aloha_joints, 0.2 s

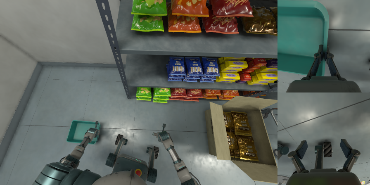R joints 30 24 -44 87 19 -72 40, 381 -174 190, 0 -1 -100, 0 -100 1, 96. L joints 11 22 -5 57 19 -41 9, 226 435 69, -3 12 -99, 22 -97 -13, 2. Torso joints 41. Base. Head 17 69. Camera 349 18 1273, 34 11 -93, 30 -96 0
[0.199, 0.378, -0.089, 1.001, 0.326, -0.723, 0.165, 0.02, 0.528, 0.415, -0.761, 1.513, 0.324, -1.254, 0.695, 1.00, 0.041, 0.000, 0.000, 0.000, 0.301, 1.200]

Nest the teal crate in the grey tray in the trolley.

[0.175, 0.380, -0.083, 1.065, 0.310, -0.761, 0.188, 0.00, 0.528, 0.415, -0.761, 1.513, 0.324, -1.254, 0.695, 1.00, 0.041, 0.000, 0.000, 0.000, 0.299, 1.200]
